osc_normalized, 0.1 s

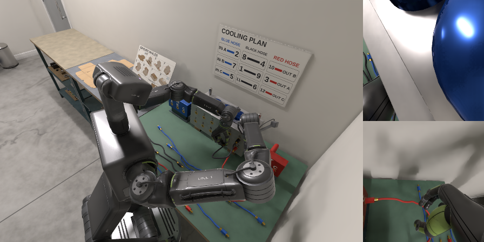R 503 -242 198, 16 10 -98, -26 -96 -14, 31, tips 15 24 124, 24 69 125, 6 69 125, -10 40 66, -22 39 59. L 536 -11 76, 15 -51 -85, 34 -78 53, 9, tips 14 -34 124, 24 -59 125, 7 -57 125, -10 -42 56, -22 -42 51. Base. Camera -1 -513 922, 33 63 -70, 90 -45 2

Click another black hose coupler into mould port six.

[0.000, 0.000, 0.000, 0.000, 0.000, 0.000, 0.36, 0.000, 0.000, 0.000, 0.000, 0.000, 0.000, 0.000, 0.000, 0.000, 0.000, 0.000, 0.000, 0.000, 0.000, 0.000, 0.015, 0.003, 0.003, -0.002, 0.008, 0.018, 1.00, 0.000, 0.000, 0.000, 0.000, 0.000, 0.000, 0.000, 0.000, 0.000, 0.000, 0.000, 0.000, 0.000, 0.000, 0.000, 0.000, 0.000, 0.000]
